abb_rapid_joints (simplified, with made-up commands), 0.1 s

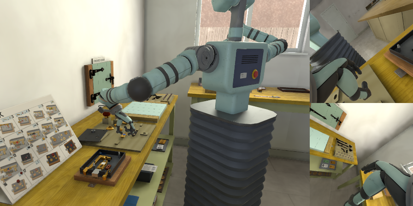R joints -13 98 42 114 122 -94 55, 366 -424 415, 0 0 -100, 100 0 0, 81, tips 13 -10 103, 18 89 104, 3 90 105. L joints -5 71 -11 93 141 -132 -81, 201 487 56, -9 10 -99, 73 68 0, 14, tips 14 -21 90, 14 -58 92, 5 -37 63. Torso joints 389. Base. Camera -632 953 478, 77 -59 -27, -60 -80 2
T_ROB_R: MoveAbsJ [-13.2,98.1,41.7,114.1,121.9,-94.0,54.9], v10, fine, tool0;
T_ROB_R: g_MoveTo 80.6;
T_ROB_R: Set_thumb [12.6,-10.3,103.3];
T_ROB_R: Set_index [17.8,89.0,104.3];
T_ROB_R: Set_middle [3.4,89.6,105.3];
T_ROB_L: MoveAbsJ [-5.3,71.0,-11.3,93.3,140.8,-132.3,-80.6], v10, fine, tool0;
T_ROB_L: g_MoveTo 13.7;
T_ROB_L: Set_thumb [14.1,-21.0,90.0];
T_ROB_L: Set_index [14.2,-58.0,91.9];
T_ROB_L: Set_middle [5.0,-36.5,62.7];
Set_torso [389.2];
Set_base [0.0,0.0,0.0];

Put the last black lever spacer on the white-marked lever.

T_ROB_R: MoveAbsJ [-13.2,98.0,41.6,114.2,121.7,-93.8,54.8], v20, fine, tool0;
T_ROB_L: MoveAbsJ [3.2,68.1,-18.0,94.3,140.9,-131.7,-74.0], v400, fine, tool0;
T_ROB_L: Set_thumb [14.2,-20.7,90.0];
T_ROB_L: Set_index [14.2,-57.8,92.1];
T_ROB_L: Set_middle [5.0,-36.6,63.0];
Set_torso [390.4];
Set_base [0.1,-0.1,0.0];
